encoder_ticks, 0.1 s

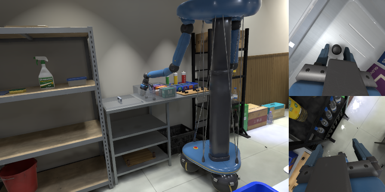R joints 30 1 128 0 -103 0, 434 -419 1055, 37 -21 -91, -50 -87 0, 94. L joints 55 16 68 3 -63 -9, 384 637 827, 23 25 -94, 74 -67 0, 47. Torso joints 788. Base. Camera -1512 728 1234, 97 -5 -22, -7 -99 -7
2389,2055,3500,2049,875,2046,94,2677,2225,2816,2080,1326,1951,47,788,0,0,2048

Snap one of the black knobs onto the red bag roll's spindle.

2390,2055,3499,2049,875,2046,94,2677,2229,2802,2080,1338,1950,47,788,0,0,2048
